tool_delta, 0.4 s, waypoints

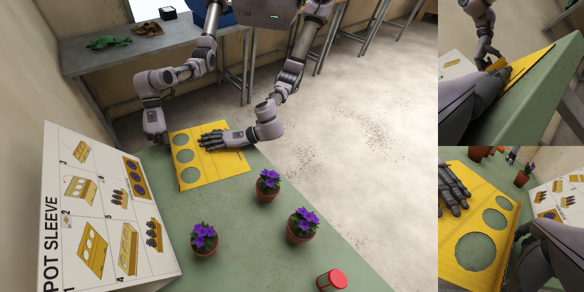R -230 570 527, -1 100 0, 20 0 -98, 47, tips 14 4 123, 24 90 125, 5 43 74, -11 40 66, -27 37 59. L -13 639 536, -43 90 0, 90 43 -4, 29, tips 57 -103 74, 30 -143 97, 5 -153 102, -20 -144 98, -45 -123 84. Base. Camera 1445, -3 75 66, 100 4 0

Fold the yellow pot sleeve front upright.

R507499495500501499501t502499501i500499500m500500500r500500500l500500500 L503510509493501499485t499500500i499508508m500512512r501504505l500499499 B500500500
